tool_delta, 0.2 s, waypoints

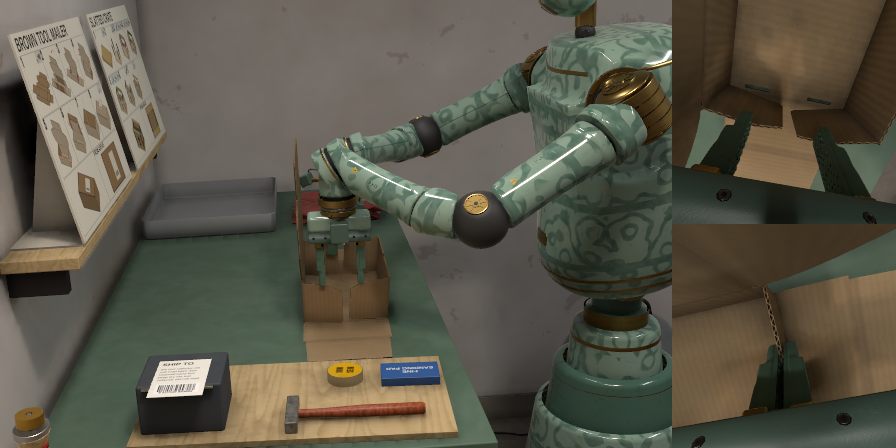R -38 582 1822, -26 97 3, -3 -4 100, 3. L -18 552 1556, 0 100 0, 100 0 2, 58. Base. Camera 641, -1 28 96, 100 5 0

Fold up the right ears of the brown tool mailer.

R499500504499499499501 L508502513500500500501 B500500500
